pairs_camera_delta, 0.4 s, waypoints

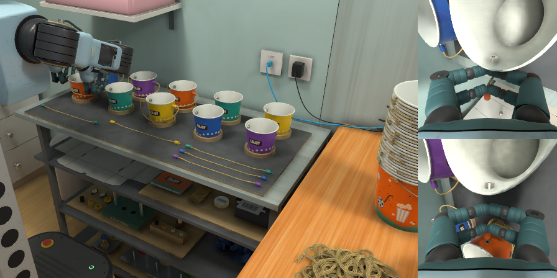R -424 -203 1626, 33 53 78, -41 82 -39, 0, tips 19 -4 110, 19 7 111, -19 7 110, -19 -7 110. L -582 -259 1703, 25 48 84, -39 85 -37, 0, tips 19 4 110, 19 -7 111, -19 -7 110, -19 7 110. Base. Camera 707, 1 -87 -50

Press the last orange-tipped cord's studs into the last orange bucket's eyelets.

R: position x=+0 y=+0 z=+0 rotation rx=+0.1 ry=+0.0 rz=-0.1 thumb thumb_x=+0 thumb_y=+6 thumb_z=-4 index index_x=+0 index_y=-8 index_z=-6 middle middle_x=+0 middle_y=-5 middle_z=-3 ring ring_x=+0 ring_y=+5 ring_z=-3 | L: position x=+1 y=+0 z=-1 thumb thumb_x=+0 thumb_y=-5 thumb_z=-4 index index_x=+0 index_y=+7 index_z=-5 middle middle_x=+0 middle_y=+5 middle_z=-3 ring ring_x=+0 ring_y=-5 ring_z=-3 | base forward=+0 left=+0 turn_left=+0.0
